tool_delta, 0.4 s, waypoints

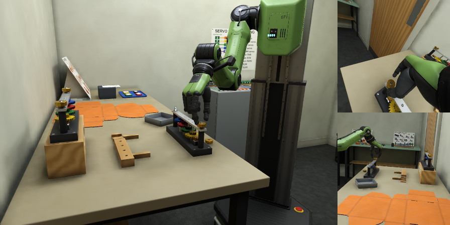R 99 198 715, 13 98 -12, -63 -1 -77, 22, tips 15 21 124, 15 73 125, 6 43 74, -10 41 66. Base. Camera 312, 0 24 97, 100 0 0

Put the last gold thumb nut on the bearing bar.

R483440489503490488499t499500500i500500500m499500500r500500500 B500500500
